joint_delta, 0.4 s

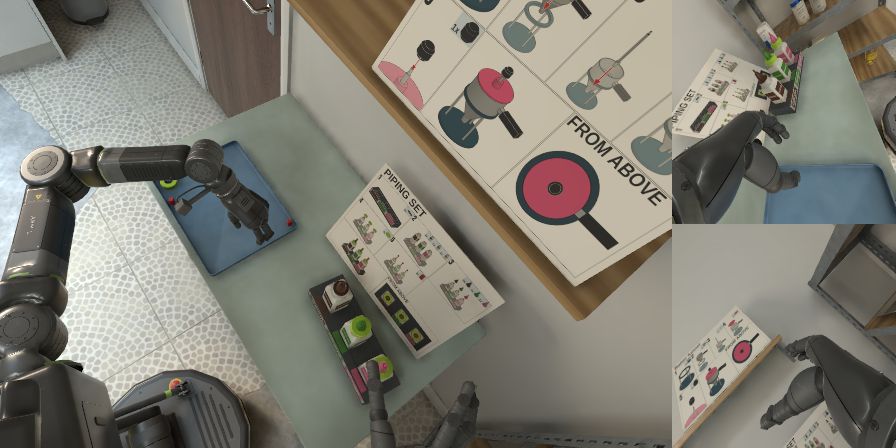R joints 69 -1 -2 121 11 -80 84, 530 -121 553, 63 77 11, 73 -63 26, 96, tips 15 -12 123, 21 106 124, 4 106 125, -13 107 122, -28 104 102. L joints 84 75 -71 101 109 -68 -34, 463 331 154, 0 0 -100, -55 84 0, 52, tips 15 -13 124, 24 -80 126, 6 -80 126, -10 -40 66, -21 -39 60. Torso joints 238. Base. Camera 359 -83 1067, 30 34 -89, 88 -45 13

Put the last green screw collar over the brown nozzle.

R500500500499500501500500 L433640500482562537392500t500500500i500501500m500500500r500500500l500500500 B500500500
